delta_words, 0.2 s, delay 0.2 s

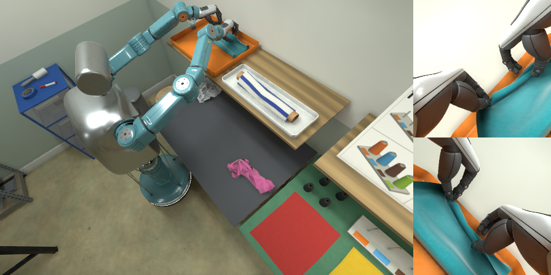R 49 640 981, 33 87 36, 60 -49 63, 25, tips 15 27 125, 21 67 125, 4 67 126. L -12 617 1081, 49 85 19, -80 53 -30, 0, tips 14 -37 125, 18 -50 125, 4 -48 126. Base. Camera 1073, -11 86 50, 99 13 0

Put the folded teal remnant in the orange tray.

R right 14 near 19 cw 3t500500500i500500500m500500500 L right 0 open 1t503477491i502515494m500509496 B500500500
